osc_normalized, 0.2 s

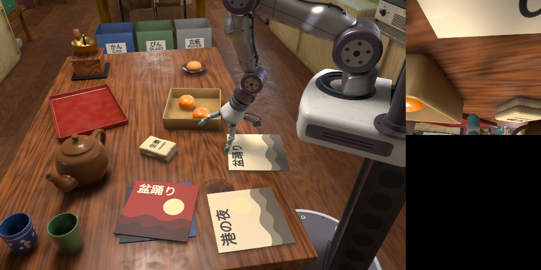R 388 37 32, 42 4 -91, 19 97 13, 119, tips 0 -68 123, 59 34 123, -60 34 123. Camera 51 795 636, 38 -71 -60, -89 -46 -1

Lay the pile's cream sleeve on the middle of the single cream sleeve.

[-0.016, -0.036, -0.001, -0.001, 0.000, -0.027, -1.00, 0.000, 0.000, 0.000, 0.000, 0.000, 0.000, 0.000, 0.000, 0.000]
